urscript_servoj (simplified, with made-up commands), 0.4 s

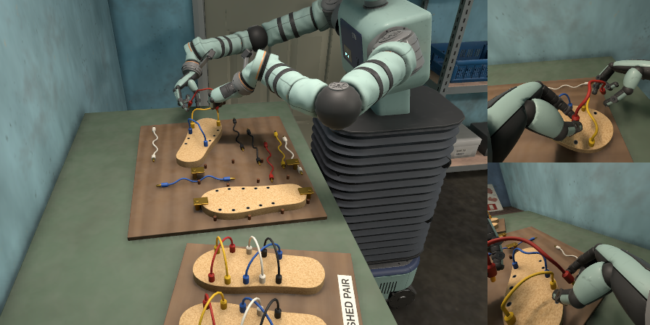R joints 72 34 -47 74 104 -54 40, 614 31 83, -30 64 -70, 90 44 2, 14, tips 12 21 105, 13 58 106, 5 37 63. L joints 78 66 -65 123 64 -72 140, 543 97 115, 14 -61 -78, -94 -34 10, 1, tips 13 -30 104, 13 -48 106, 5 -38 53. Torso joints 172. Base. Camera 593 1162 632, -10 -82 -56, -99 12 0
right: servoj([1.2481, 0.5855, -0.8177, 1.2916, 1.8221, -0.9463, 0.6918])
right: rq_move(212)
right: set_thumb([0.012, 0.021, 0.105])
right: set_index([0.013, 0.058, 0.106])
right: set_middle([0.005, 0.037, 0.063])
left: servoj([1.3535, 1.1543, -1.1285, 2.1551, 1.1142, -1.2503, 2.4470])
left: rq_move(253)
left: set_thumb([0.013, -0.030, 0.104])
left: set_index([0.013, -0.048, 0.106])
left: set_middle([0.005, -0.038, 0.053])
set_torso([0.172])
set_base([0.000, 0.000, 0.0000])

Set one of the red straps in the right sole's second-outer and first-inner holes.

right: servoj([1.3332, 0.6505, -0.9054, 1.4152, 1.5753, -0.9649, 0.8363])
right: rq_move(209)
right: set_index([0.013, 0.058, 0.105])
right: set_middle([0.005, 0.037, 0.062])
left: servoj([1.4041, 1.1590, -1.1290, 2.1418, 1.2167, -1.2851, 2.4250])
left: rq_move(255)
left: set_thumb([0.014, -0.042, 0.100])
left: set_index([0.015, -0.036, 0.101])
left: set_middle([0.005, -0.037, 0.054])
set_base([0.000, 0.000, -0.0002])
